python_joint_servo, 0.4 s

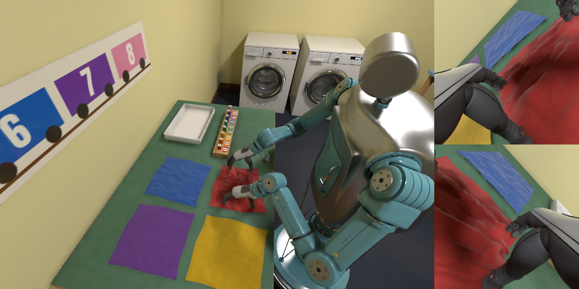R joints 33 20 -49 113 5 -91 52, 463 -87 30, -4 0 -100, 100 0 -4, 88, tips 15 -4 125, 21 98 125, 4 98 125. L joints 24 22 -46 119 -3 -87 51, 445 108 24, 4 0 -100, -100 -1 -4, 96, tips 15 12 123, 22 -106 124, 4 -107 125. Torso joints 288. Base. Camera 435 641 818, 15 -74 -66, -98 -20 1
right.servo_j([0.572, 0.343, -0.859, 1.964, 0.084, -1.583, 0.907])
right.gripper.move(0.088)
right.move_thumb(0.015, -0.004, 0.125)
right.move_index(0.021, 0.098, 0.125)
right.move_middle(0.004, 0.098, 0.125)
left.servo_j([0.427, 0.392, -0.811, 2.072, -0.044, -1.522, 0.887])
left.gripper.move(0.096)
left.move_thumb(0.015, 0.012, 0.123)
left.move_index(0.022, -0.106, 0.124)
left.move_middle(0.004, -0.107, 0.125)
torso.move(0.288)
base.move(0.000, 0.000, 0.000)

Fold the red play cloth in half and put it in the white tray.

right.move_thumb(0.015, -0.005, 0.125)
right.move_middle(0.004, 0.099, 0.126)
left.servo_j([0.421, 0.392, -0.814, 2.061, -0.049, -1.507, 0.890])
left.move_thumb(0.015, 0.011, 0.123)
left.move_index(0.021, -0.105, 0.124)
left.move_middle(0.004, -0.106, 0.125)
